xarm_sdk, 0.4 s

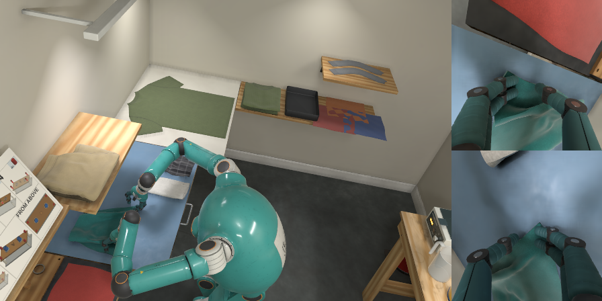R 514 -168 826, 35 -11 -93, -89 29 -36, 25, tips 0 -22 146, 12 21 147, -12 20 147. L 518 115 826, 36 11 -93, 88 28 38, 26, tips 0 22 146, 12 -22 147, -12 -21 146. Base. Camera 68 1099 2351, 2 -77 -64, -98 -14 13
right.set_servo_cartesian([514.5, -167.8, 825.6, -158.6, -0.1, -107.9])
right.set_gripper_position(168)
right.move_thumb(0.0, -21.6, 145.7)
right.move_index(11.5, 20.8, 146.6)
right.move_middle(-11.5, 20.1, 146.9)
left.set_servo_cartesian([517.6, 115.5, 826.2, 157.7, 0.1, 107.8])
left.set_gripper_position(178)
left.move_thumb(0.0, 22.0, 145.6)
left.move_index(11.5, -21.5, 146.6)
left.move_middle(-11.5, -21.5, 146.5)
base.move(0.0, 0.0, 0.0)

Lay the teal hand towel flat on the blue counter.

right.set_servo_cartesian([513.2, -168.7, 831.0, -158.6, -0.2, -107.9])
right.set_gripper_position(328)
right.move_thumb(0.0, -30.1, 145.7)
right.move_index(11.5, 34.7, 146.6)
right.move_middle(-11.5, 37.2, 146.9)
left.set_servo_cartesian([515.3, 115.1, 830.9, 158.0, 0.0, 107.5])
left.set_gripper_position(330)
left.move_thumb(0.0, 31.0, 145.6)
left.move_index(11.5, -35.3, 146.5)
left.move_middle(-11.5, -36.3, 146.4)
